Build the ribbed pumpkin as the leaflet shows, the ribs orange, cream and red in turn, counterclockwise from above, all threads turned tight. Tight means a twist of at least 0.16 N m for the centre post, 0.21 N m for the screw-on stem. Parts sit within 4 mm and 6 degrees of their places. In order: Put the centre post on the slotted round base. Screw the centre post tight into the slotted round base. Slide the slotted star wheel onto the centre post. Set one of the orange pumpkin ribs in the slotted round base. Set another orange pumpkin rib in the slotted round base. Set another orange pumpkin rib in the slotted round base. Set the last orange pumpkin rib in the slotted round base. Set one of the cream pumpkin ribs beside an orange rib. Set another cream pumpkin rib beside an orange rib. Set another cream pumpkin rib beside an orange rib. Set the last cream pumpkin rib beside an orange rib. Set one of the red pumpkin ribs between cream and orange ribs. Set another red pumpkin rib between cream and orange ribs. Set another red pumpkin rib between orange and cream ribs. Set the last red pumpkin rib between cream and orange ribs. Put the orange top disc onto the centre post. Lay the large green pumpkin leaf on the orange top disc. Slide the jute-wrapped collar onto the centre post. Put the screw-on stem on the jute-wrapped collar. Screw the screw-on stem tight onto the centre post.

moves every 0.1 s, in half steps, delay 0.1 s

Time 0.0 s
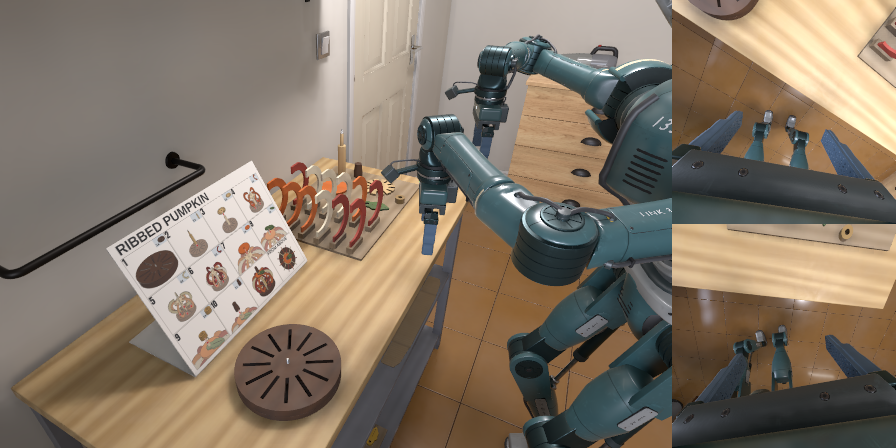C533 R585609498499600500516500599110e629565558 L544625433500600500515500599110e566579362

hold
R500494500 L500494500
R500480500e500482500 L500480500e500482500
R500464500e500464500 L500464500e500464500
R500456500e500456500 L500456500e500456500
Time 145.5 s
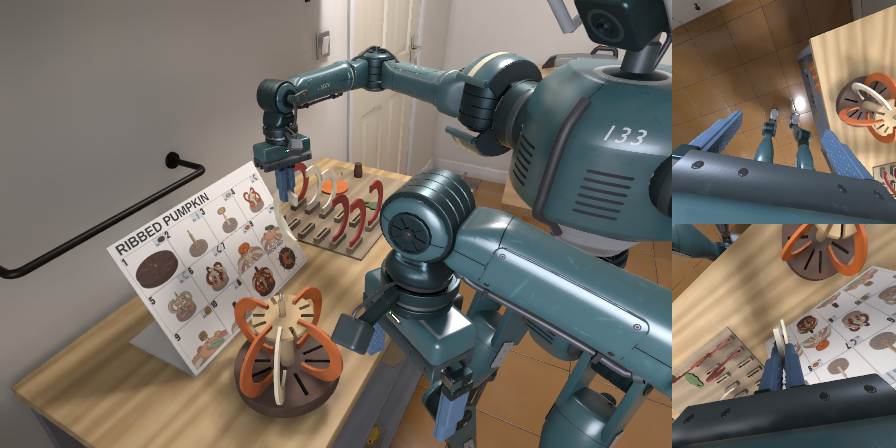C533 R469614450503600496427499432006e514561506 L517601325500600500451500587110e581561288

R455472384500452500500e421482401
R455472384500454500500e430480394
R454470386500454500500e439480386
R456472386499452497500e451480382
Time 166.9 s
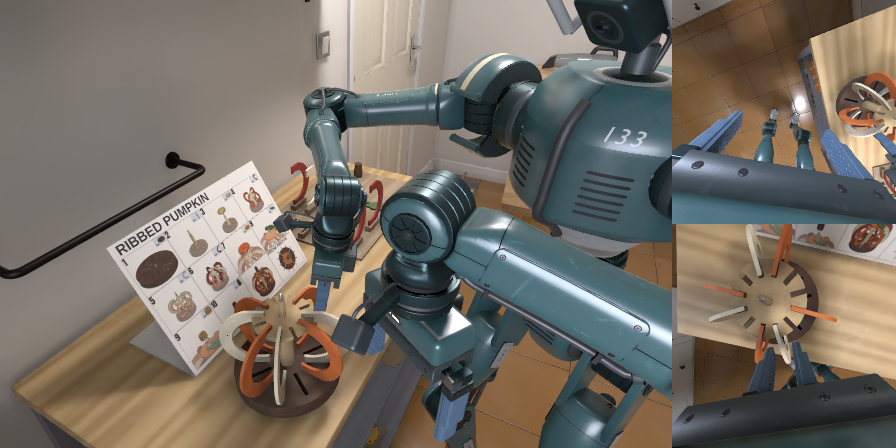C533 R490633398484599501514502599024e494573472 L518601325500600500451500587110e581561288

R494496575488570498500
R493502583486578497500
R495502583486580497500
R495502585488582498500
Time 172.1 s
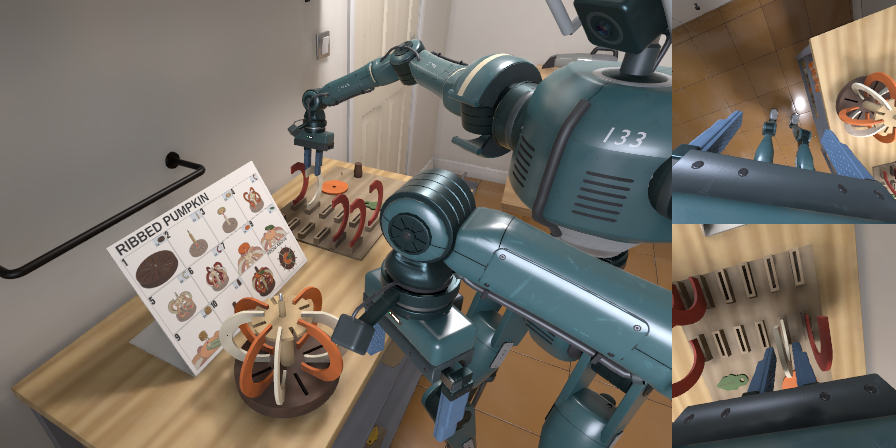C533 R480647550493599487412500548015e544561525 L517601325500600500451500587110e581562288

hold
hold
hold
R500490500
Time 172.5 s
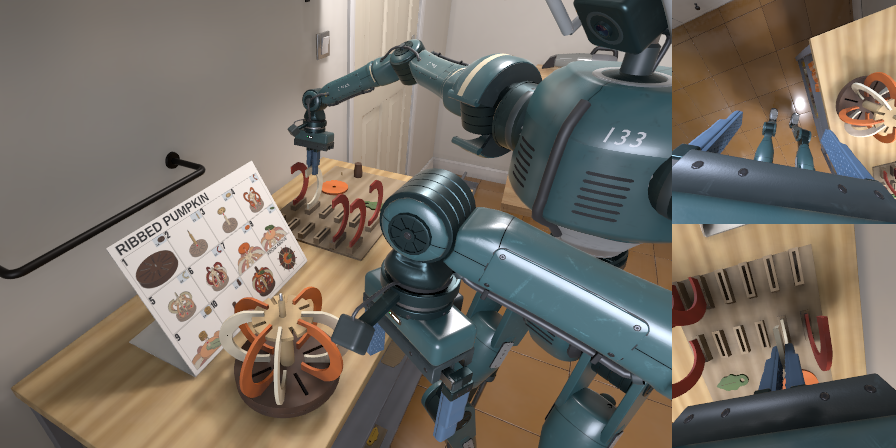C533 R480647550493599487412500548006e544561525 L517601325500600500451500587110e581562288

R500472500e515498505
R501456492500498500500e523496508
R499446478
R498452446502494501500
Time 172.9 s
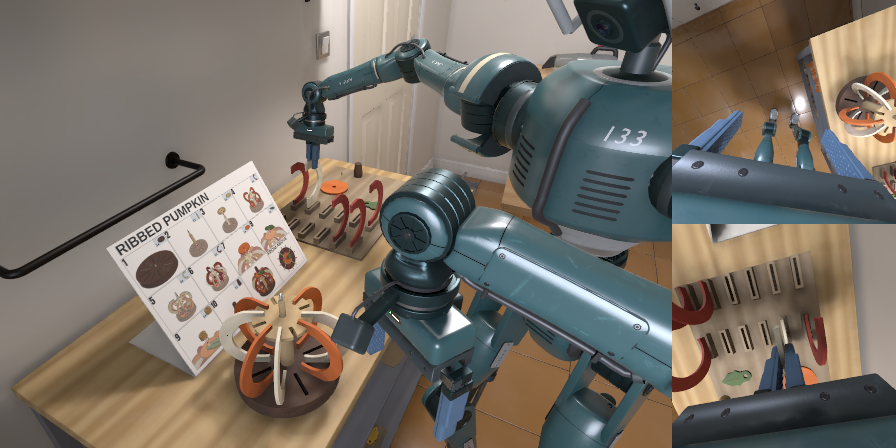C533 R480639548493599487412500547006e549559527 L518601325500600500451500587110e581561288

R495470407503490499500
R494484383503488499500
R493490374500486500500e508492501
R494490370500486500500e498498499
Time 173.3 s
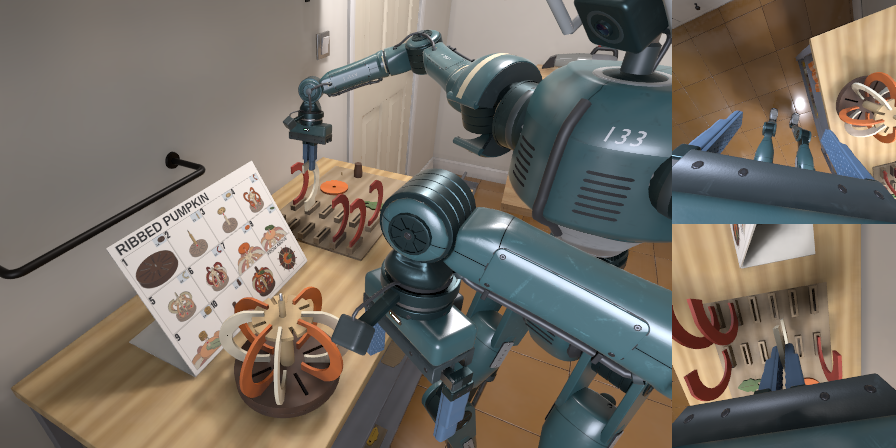C533 R479634525494599488408499539006e553556527 L517601325500600500451500587110e581561288

R494490370500486500500e486502497
R494490370501486498500
R494490370501486498500
R493490372501486498500
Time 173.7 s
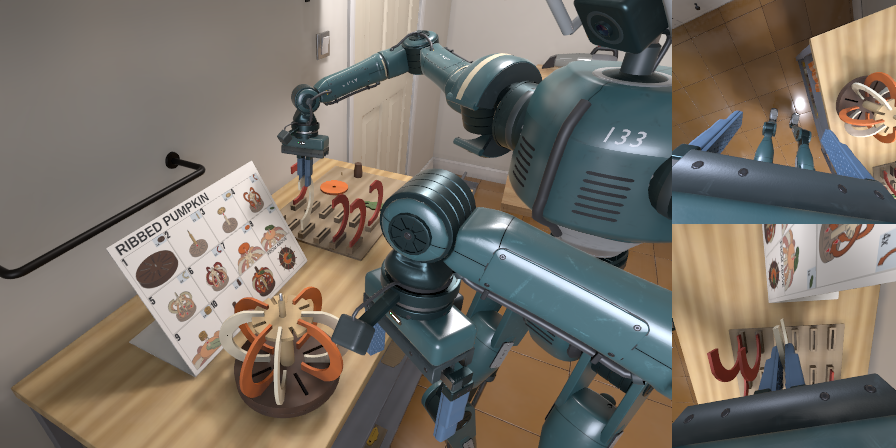C533 R477632497496599489404499529006e548556526 L517601325500600500451500587110e581561288

R493490372500486500500
R495490373502486501500
R495490373502486501500
R493488374501488498500
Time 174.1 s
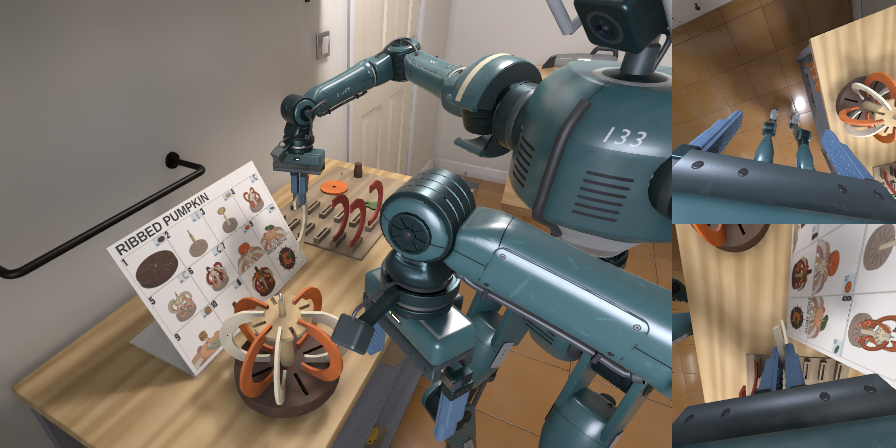C533 R475629470496599490402498519006e534561521 L518601325500600500451500587110e581561288

R493488374501488498500
R493490372500486500500
R493490372500486500500e415528431
R493492374500486500500
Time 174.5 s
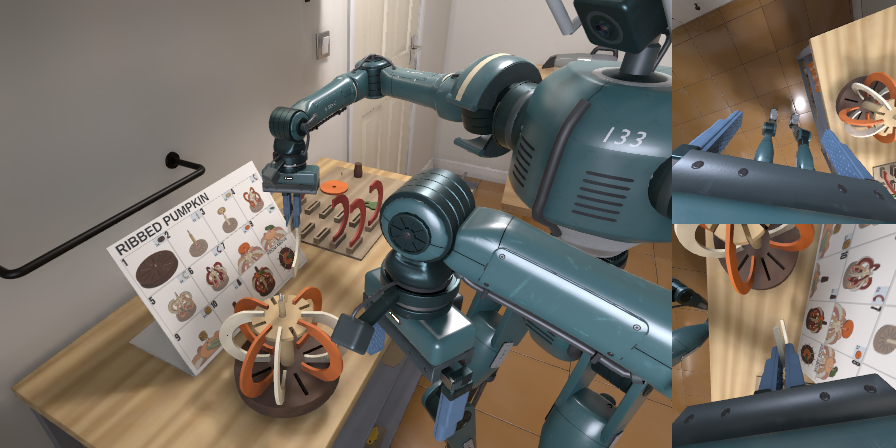C533 R474627442498600490400499510006e516568509 L517601325500600500451500587110e581561288

R491496378500486500500
R493518397494490500500
R494544430485494501500
R496558458483498500500
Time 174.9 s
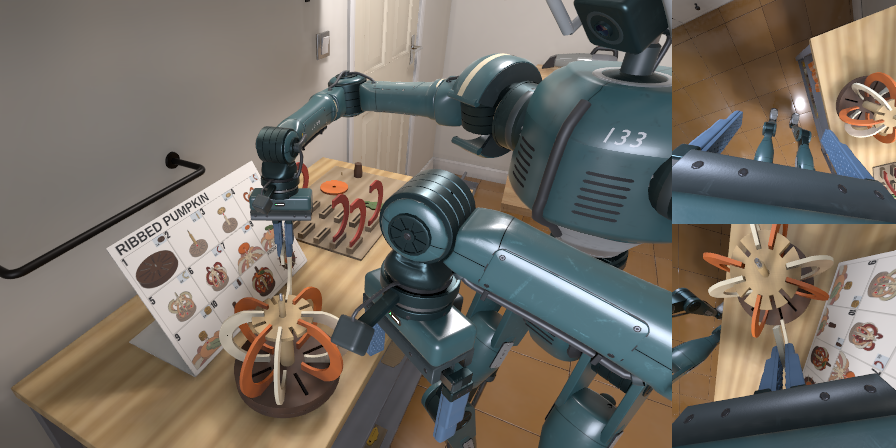C533 R472631420499599486400499502006e505573495 L517601325500600500451500587110e581561288

R497554478485500501500
R498538489489500500500
hold
R500504500
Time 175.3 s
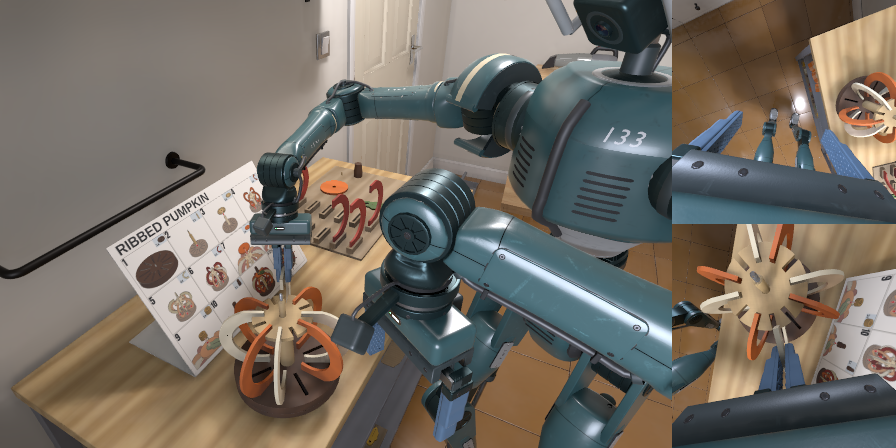C533 R471639416499598478400499502006e505576495 L517601325500600500451500587110e581561288

R500500500
hold
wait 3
R503502497
R506506494
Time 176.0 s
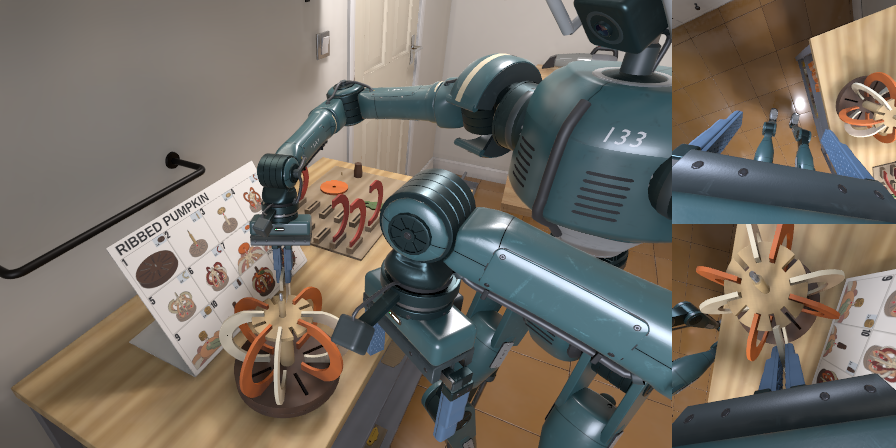C533 R471639416499598479400499502006e505576494 L517601325500600500451500587110e581561288

R507508492
R507506492
R505506493
R501506498
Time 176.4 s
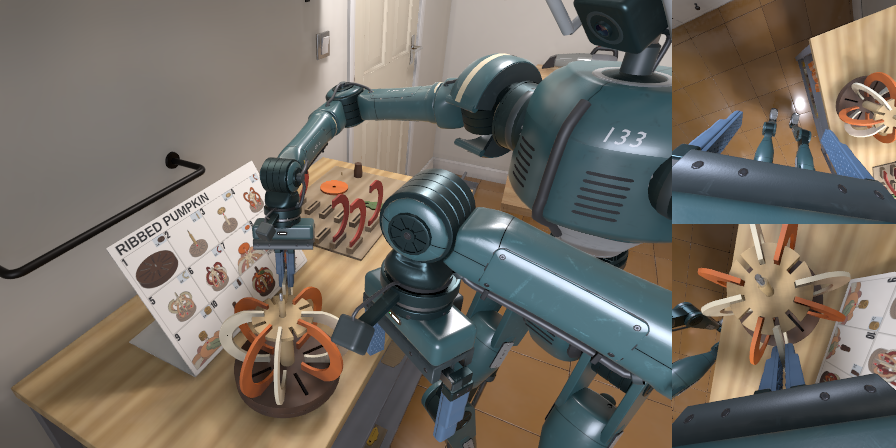C533 R473641414499598479400499502006e505577494 L517601325500600500451500587110e581561288

R500506500
R500506500
hold
hold
R504502501
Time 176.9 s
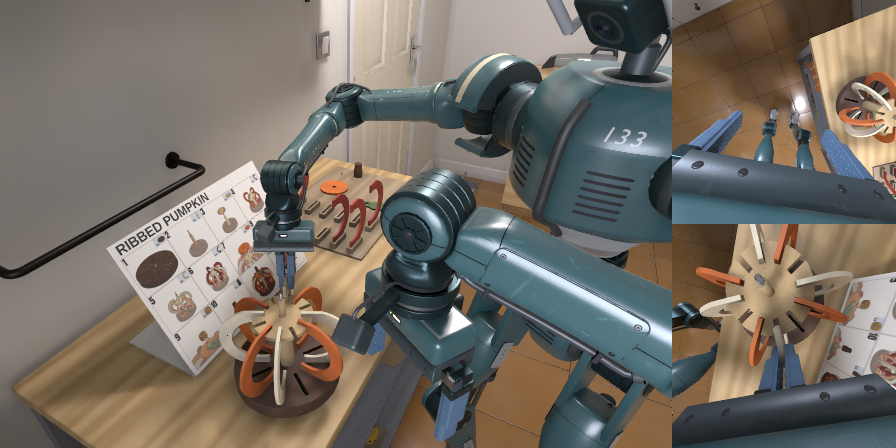C533 R473641414499598479400499502006e505577493 L518601325500600500451500587110e581561288

R506502500
R506502500
hold
hold
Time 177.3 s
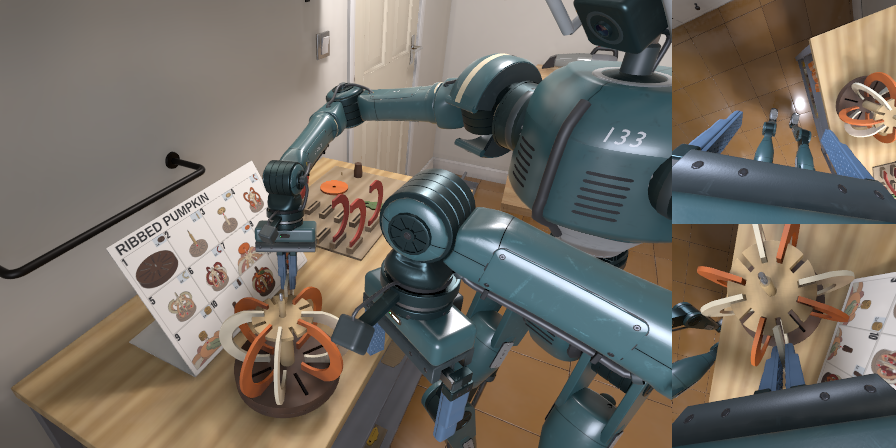C533 R473642414498598479400498502006e505577494 L517601325500600500451500587110e581562288

R500502500
R497504501
R496504501
hold
hold
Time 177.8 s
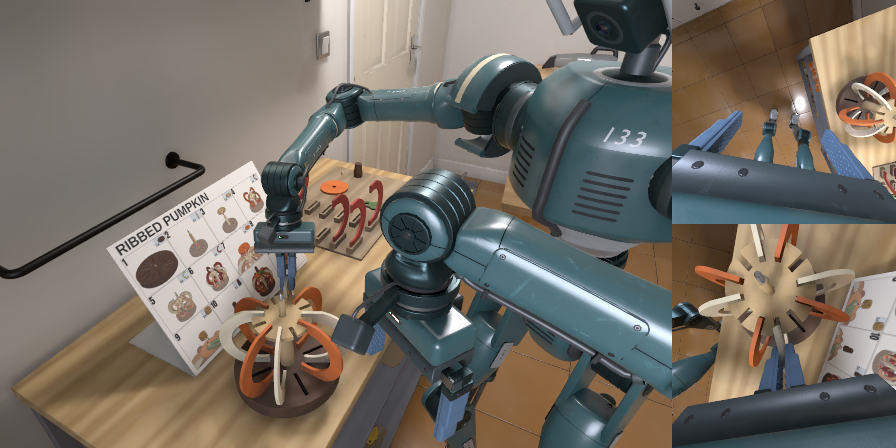C533 R473642415499598479400499502006e505578494 L517601325500600500451500587110e581561288

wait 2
R499498502
R499500504
R499502502
R499506502
R500508500
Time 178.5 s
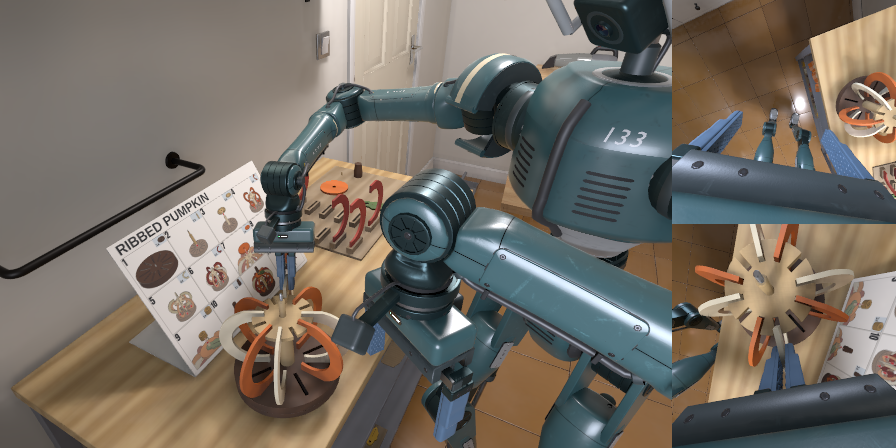C533 R473642415499598478400499502006e505578494 L518601325500600500451500587110e581561288

R500508500
R501506498504500499500
R499506496506500500500
R499506496506500500500
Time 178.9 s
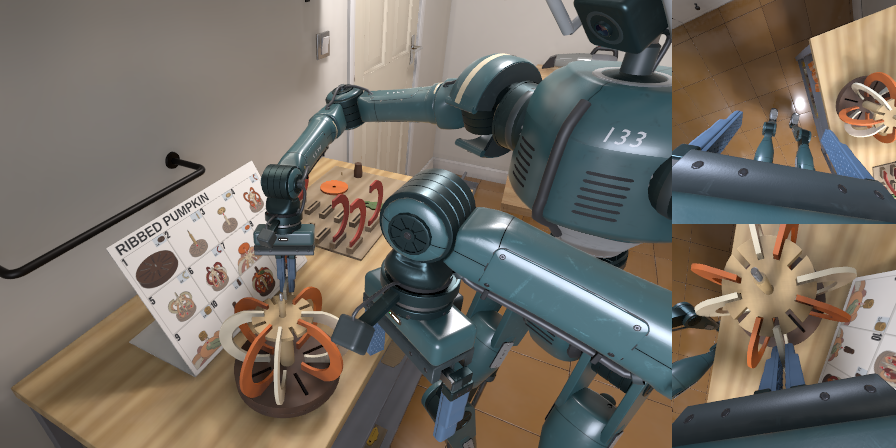C533 R473644414499598480400499501006e504578492 L518601325500600500451500587110e581561288

R499506496504500499500
R499506496504500499500
R499506496506500500500
R499506496
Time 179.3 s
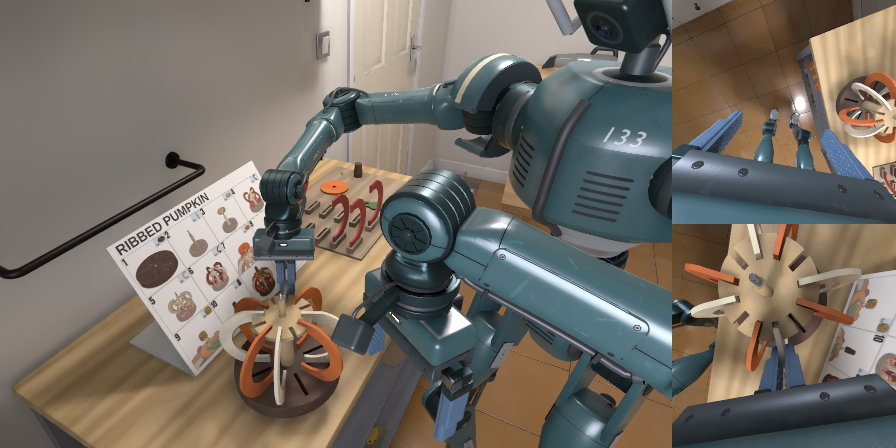C533 R473645413499599483400500502006e503579490 L517601325500600500451500587110e581561288

R499506496504500501500
hold
hold
hold
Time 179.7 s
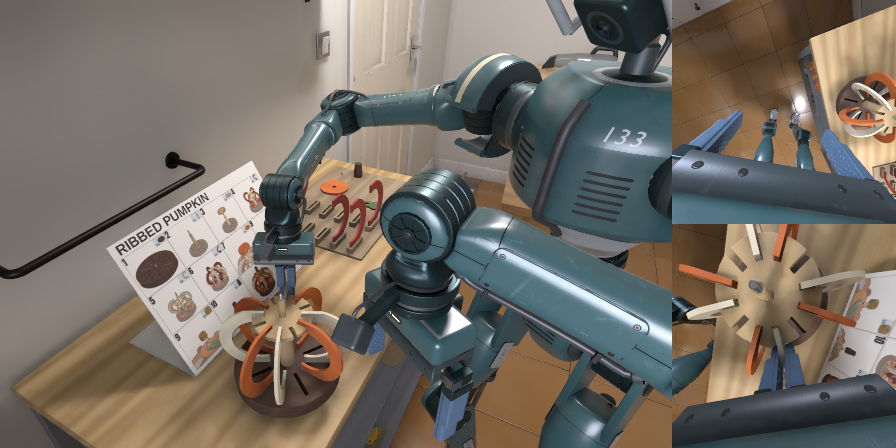C533 R473646413499599486400499501006e502580488 L518601325500600500451500587110e581561288

R500500500500500500518
hold
hold
hold
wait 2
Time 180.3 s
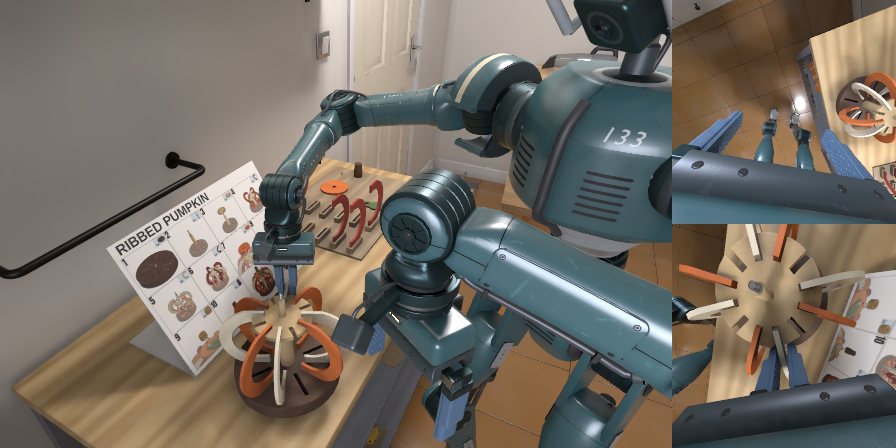C533 R473646413499599486400499501021e502580488 L517601325500600500451500587110e581561288

hold
hold
R500492500
R500476500
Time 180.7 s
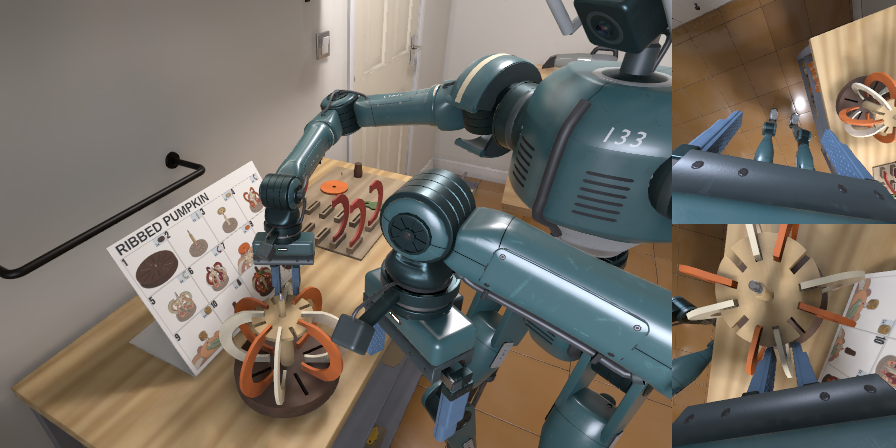C533 R473646413499599486400499501024e502579489 L517601325500600500451500587110e581561288

R501456503
R501442504e500472511
R509448522500504500500
R524466551500508500500
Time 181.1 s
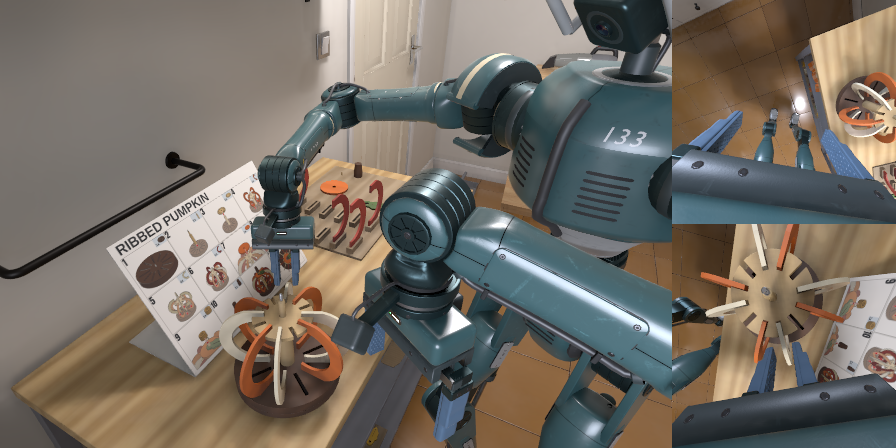C533 R474635415499599486400499503024e503574492 L517601325500600500451500587110e581561288

R536486581500512500500
R544498601501516498500
R549504611501518498500
R551504612500518500500
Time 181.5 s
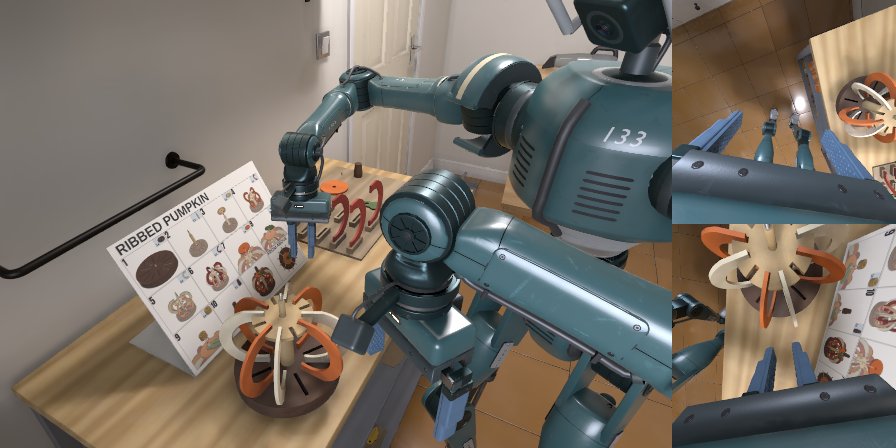C533 R483634435497599486401499514024e517569509 L517601325500600500451500587110e581561288

R551504612500518500500
R551504612501518498500
R549504611501518498500
R549504611500518500500e615450540
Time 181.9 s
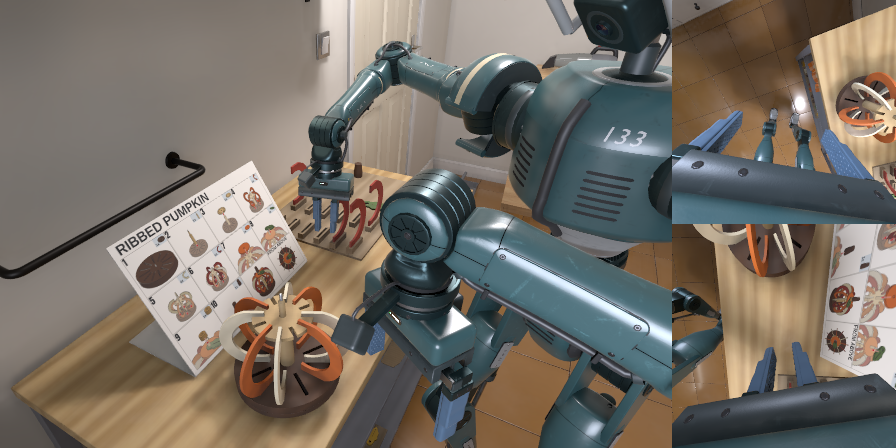C533 R494634459495599486404499527024e540557524 L517601325500600500451500587110e581561288

R549504611500518500500e619454530
R549504611499518497500e615456518
R549504611501516498500e608458507
R547504611500516500500
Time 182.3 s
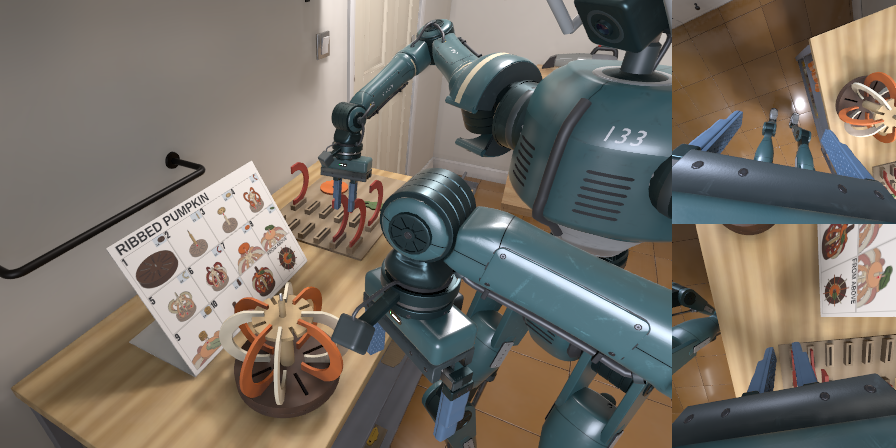C533 R505635484494599486408500539024e565548528 L517601325500600500451500587110e581561288

R541502593500516500500
R529502568500512500500
R516502538
hold
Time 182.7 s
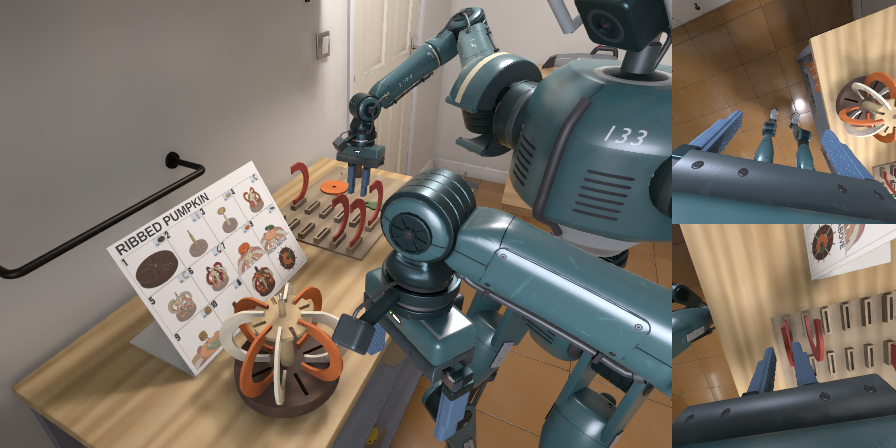C533 R512636499492599486412500547024e577544526 L518601325500600500451500587110e581561288

R501500503
hold
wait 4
R496522499
R494544500503502499500e472516507
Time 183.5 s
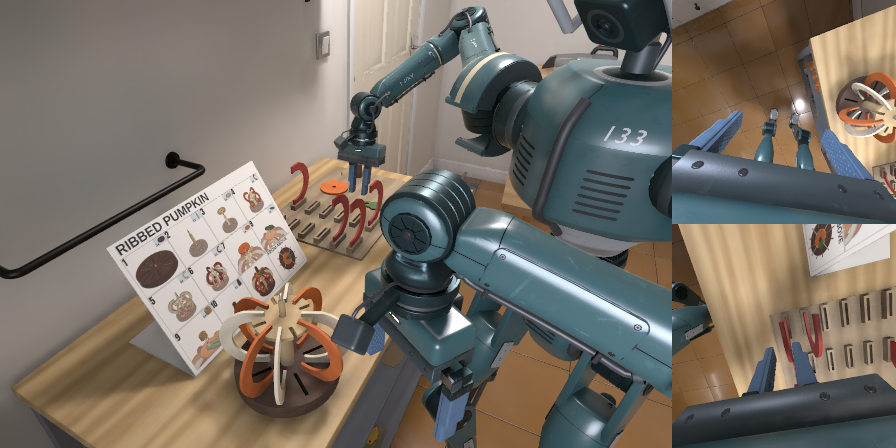C533 R512636499493599487412500547024e576544527 L518601325500600500451500587110e581561288

R496552501
R497548501
R500530500
hold
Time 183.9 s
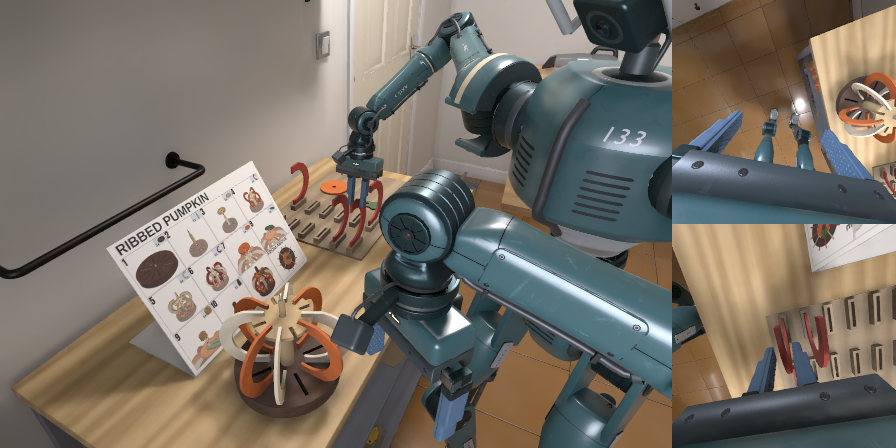C533 R511647499493599488412500547024e570547528 L517601325500600500451500587110e581561288

hold
hold
R502500501500500500476
hold
R500500500
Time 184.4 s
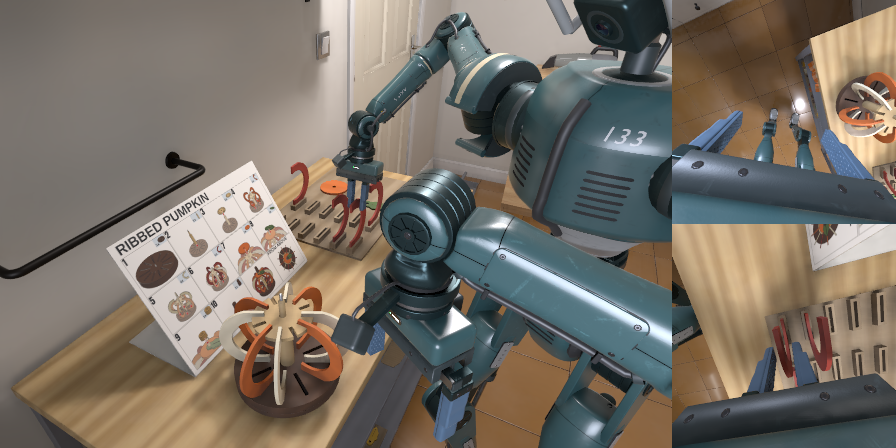C533 R511647499493599488412500548017e570547528 L517601325500600500451500587110e581561288

hold
hold
hold
R500490500
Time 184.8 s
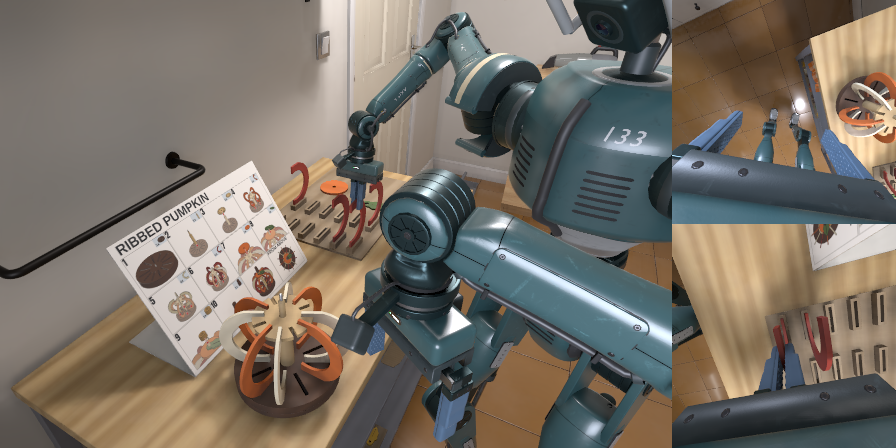C533 R511647499493599488412500548006e570547528 L517601325500600500451500587110e581561288

R500474500
R499456496499496502500
R498442489501488503500
R494444470503472503500e514494497
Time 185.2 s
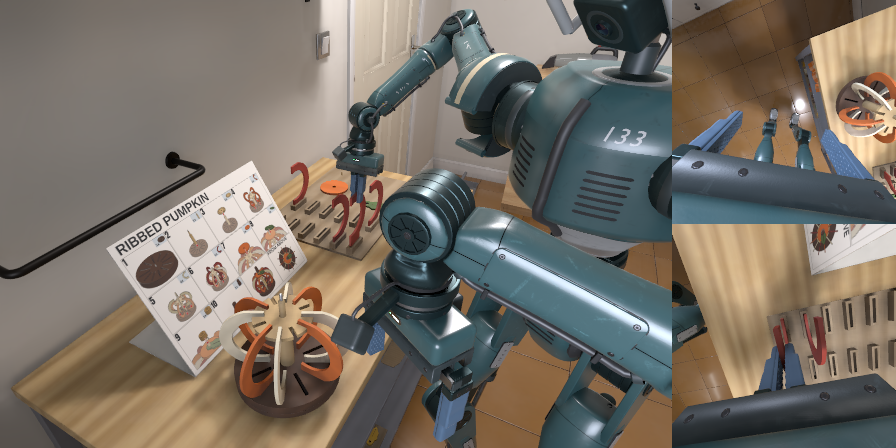C533 R511638498493599488410499544006e574544527 L518601325500600500451500587110e581561288

R489456443507448505500e489504502
R485464424508430507500e466508505
R485468418510422508500e450510503
R485468414508420507500e443516505
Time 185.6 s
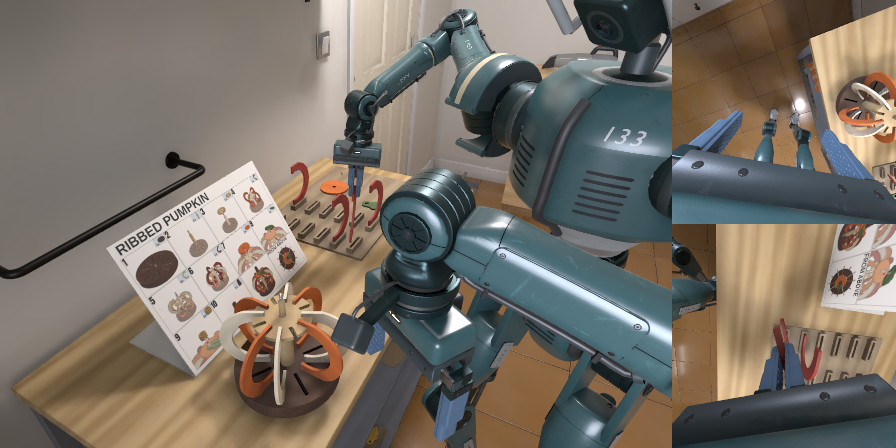C533 R508630484493599491400493498006e569545527 L517601325500600500451500587110e581561288

R485466414508420507500e434524501
R483466413508420507500e422528497
R483466413508418507500e414534492
R485466414509418505500e402540482
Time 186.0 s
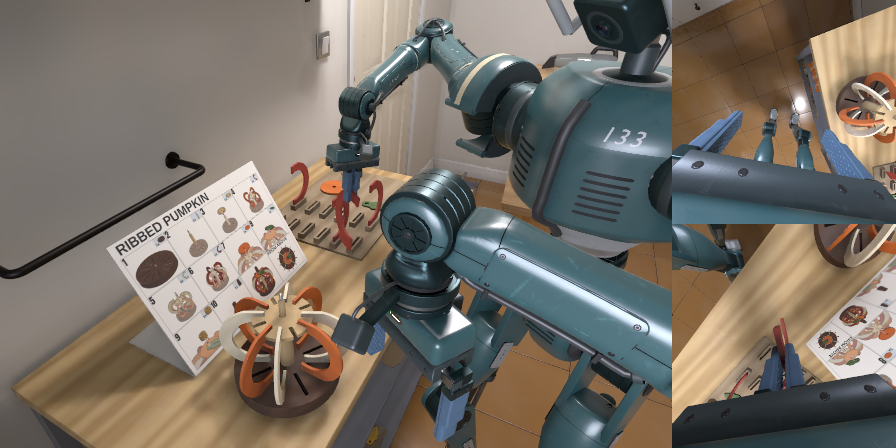C533 R504622465493600493420491441006e552551527 L517601325500600500451500587110e581561288

R484466415509420505500e399544474
R484466415509420503500
R482466415508420503500
R483466413508420503500
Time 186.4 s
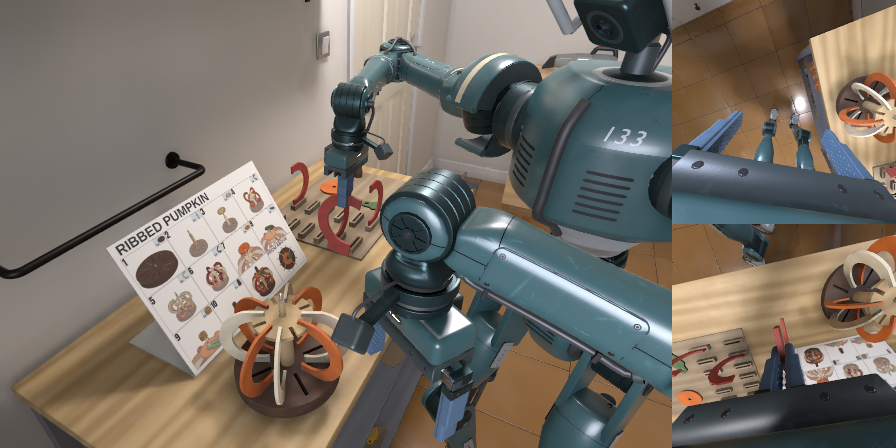C533 R500614446494600497469495405006e529562518 L517601325500600500451500587110e581561288

R483466413508420503500
R483466413508418501500
R483466413508418501500e413524405
R483466413508420501500e425510402
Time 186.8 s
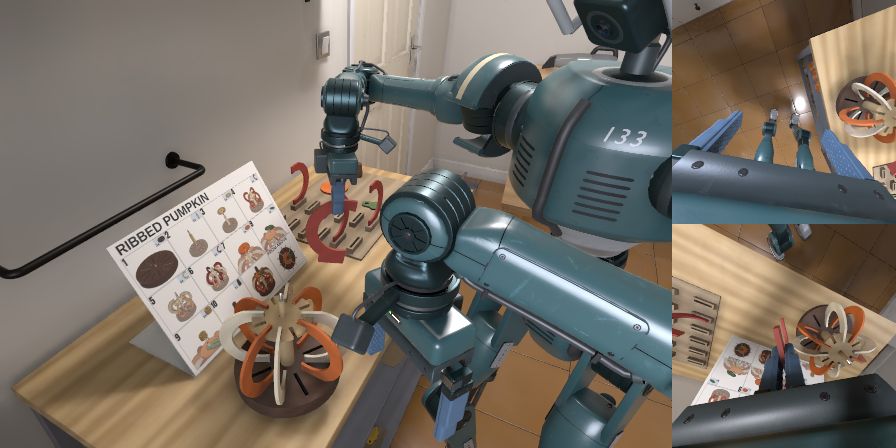C533 R497607427494600500529501404006e508570500 L517601325500600500451500587110e581561288

R483466413508420501500e437488405
R485466414509418499500e447462411
R485466414507418498500
R483464413507418498500
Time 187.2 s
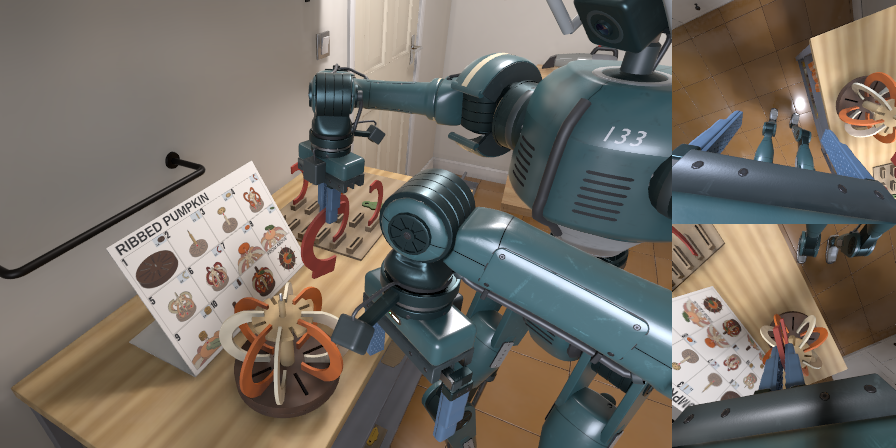C533 R493599408494600503578506438006e496565479 L518601325500600500451500587110e581562288

R483466413508418496500e479422416
R483466413508418496500e489406424
R482464415506420496500e495436415
R485474414506420494500e500456413
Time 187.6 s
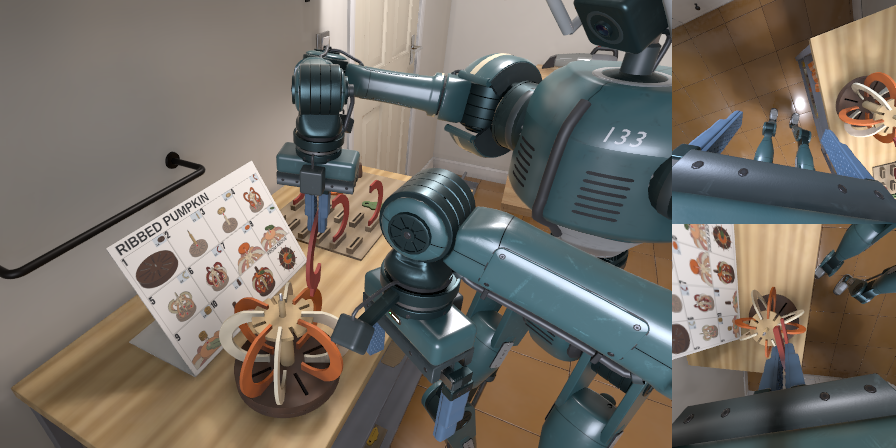C533 R489592389495600506600505495006e492551459 L518601325500600500451500587110e581561288

R482486415506422496500e505464417
R485518429505432498500
R491564448503448497500
R495602468501468496500
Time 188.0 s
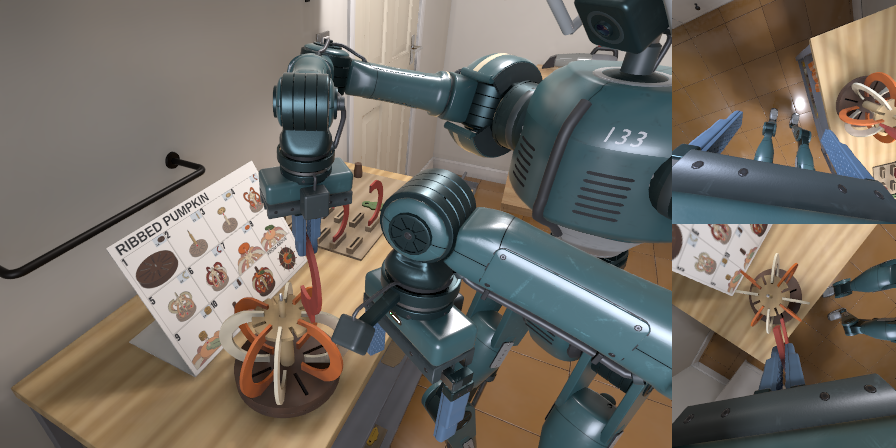C533 R486596374494599509590501543006e493549443 L518601325500600500451500587110e581561288

R496618488
R498618499500498500500
R500614506503500503500
R498602510507500505500
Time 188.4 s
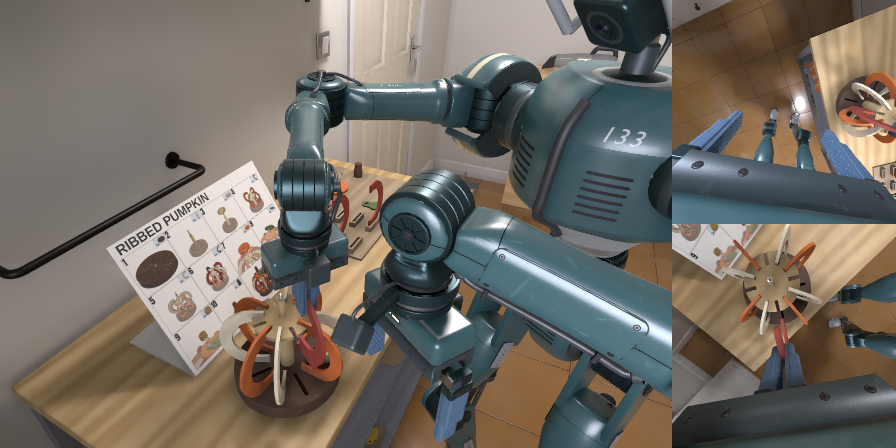C533 R485621373494599510588500548006e492561442 L517601325500600500451500587110e581561288

R496588516511500506500
R494568517512500507500
R494552517511500506500
R496534511507500505500
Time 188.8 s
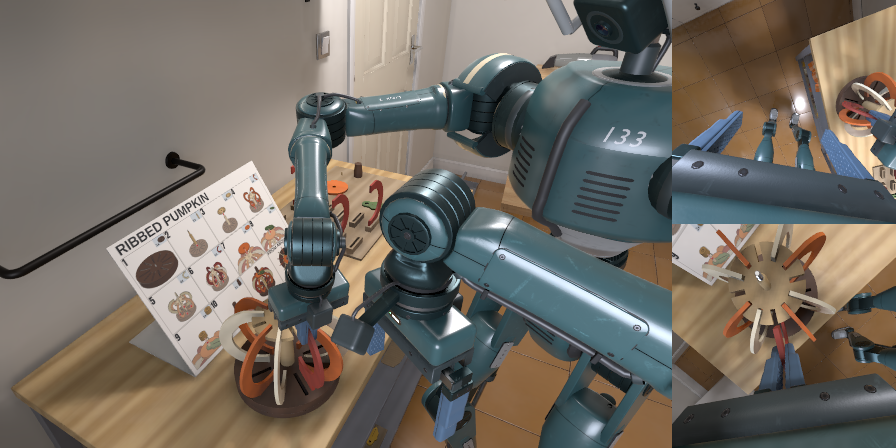C533 R484637376490598518587500549006e492568439 L517601325500600500451500587110e581561288

R498514506503500503500
hold
hold
hold
hold
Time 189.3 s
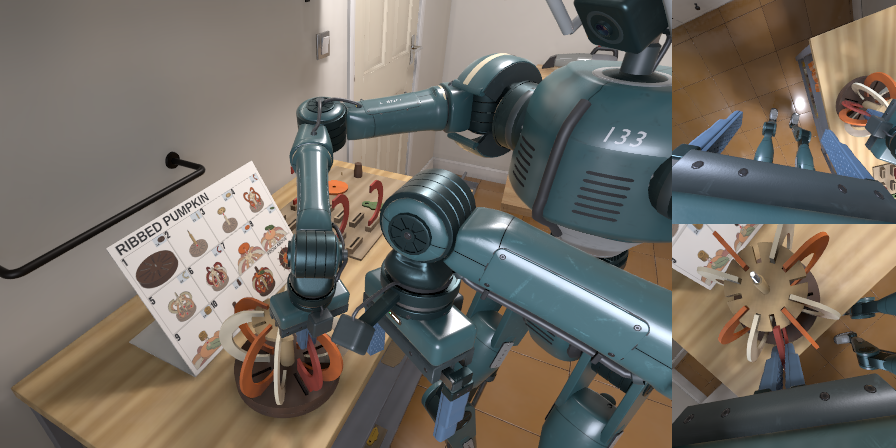C533 R484639377488597520587501549006e492569439 L517601325500600500451500587110e581561288

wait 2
R496504501
R491508501
R490510503
R490508503
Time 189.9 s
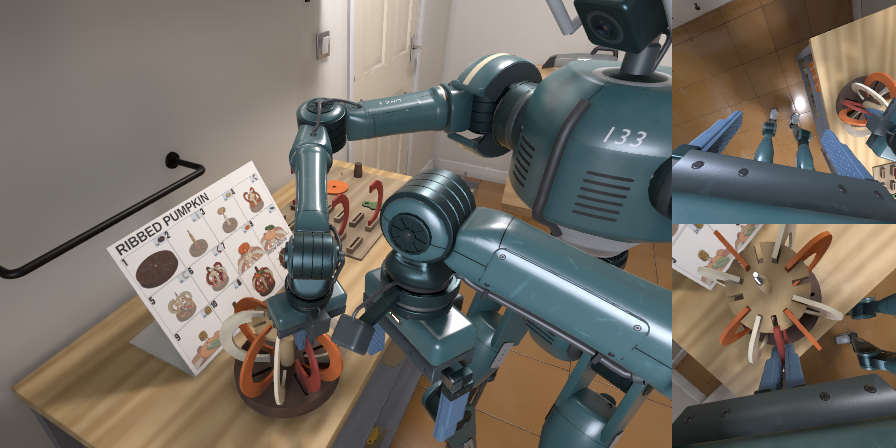C533 R483640377488597520587500549006e492569439 L517601325500600500451500587110e581561288

R492508504
R497506501
R500506500
hold
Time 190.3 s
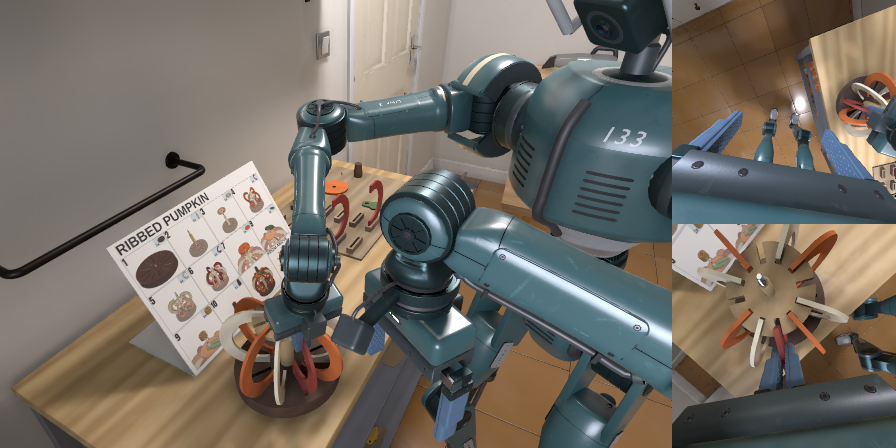C533 R482642377488597520587501549006e492570439 L517601325500600500451500587110e581561288

R500502500
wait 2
R501500498
R501502496
hold
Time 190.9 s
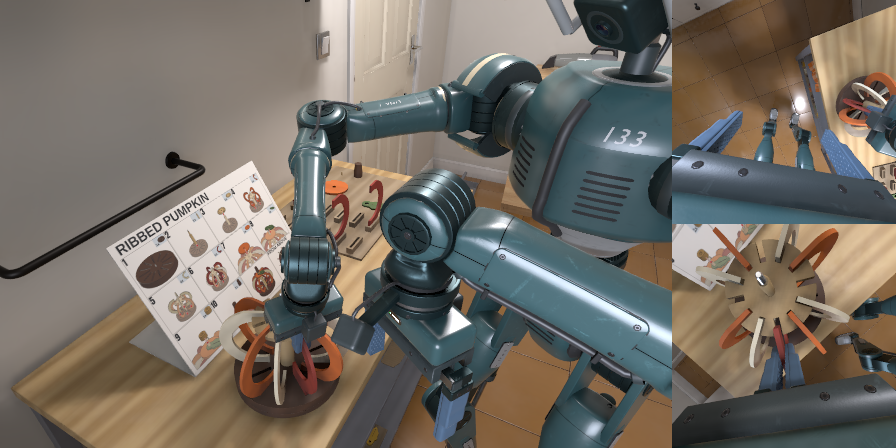C533 R482642377488597520587501549006e492570439 L517601325500600500451500587110e581561288

R500504500
R500506500
R500506500
R499506502
